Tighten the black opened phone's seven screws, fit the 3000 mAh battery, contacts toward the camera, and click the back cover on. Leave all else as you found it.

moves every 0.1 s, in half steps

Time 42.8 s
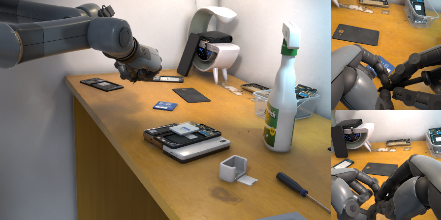C519 R482567518477571566594499535003t517536623i524556624m506556625r487542556e414527407 L481574523526571434424473441000t517466607i525446609m506455564r486457556e360523551

Rt501516494i499491496m500491495 Lt501498499i500502499
Lt500501500i500499500
Rt501517494i499491497m500490496 Lt500501500i500498500
R500500500 Lt500502500i500498500
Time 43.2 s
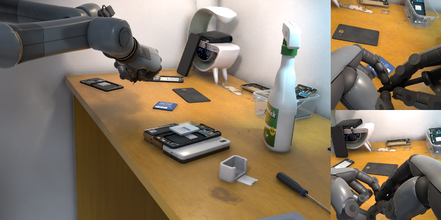C519 R482567518477571566594499535001t516537623i524554624m506556625r486543556e414527407 L481574523526571434424473441002t517468608i525444609m506455564r486457556e360523551

Lt500502500i500498500
Lt501507500i501492500m500501503r500501502
Lt501508501i501491500m500500506r500502506
Lt501505500m500500506r500503507
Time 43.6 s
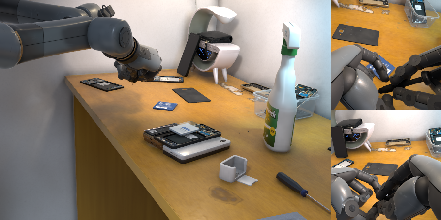C519 R482567518477571566594499535001t516537623i524554624m506555625r486543556e414527407 L481574523526571434424473441013t517475608i526436609m506456568r487459560e360523551

Lt500500499m500500506r500501506
Lt500498499m500501505r500500504
Lt500499500i500499500r500500503
Lm500500502
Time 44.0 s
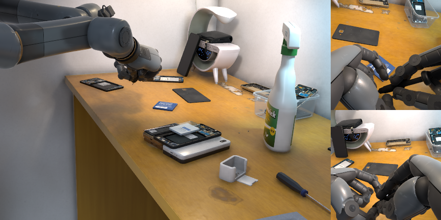C519 R482567518477571566594499535001t516537623i524554624m506555625r486543556e414527407 L481574523526571434424473441012t517474607i526434609m506457573r487460565e360523551

hold
L500498502m500500501
L496490507
L494482517
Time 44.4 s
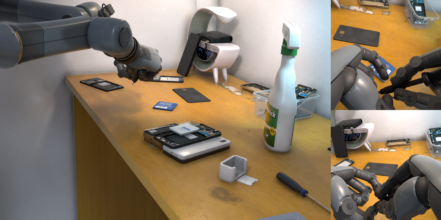C519 R482567518477571566594499535001t516537623i524554624m506555625r486543556e414527407 L480573524526571434424473441013t517474608i526433609m506457575r487460566e360523552

L491476522
L490472524e489490528
L490474526e489490530
R501500494495498497500 L491476522e491494522
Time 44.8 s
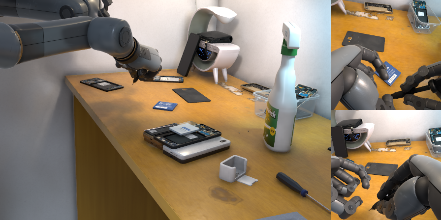C519 R482567518477572566594499535001t516537623i524554624m506555625r486543556e414527407 L478567529526571434424473441013t517474608i526433609m506457575r487460566e357521557

R506496483477490484500
R511494470463482473500t503517494m500490495 L499496504
R514494466458478469500
R514494466456476471500m500489494
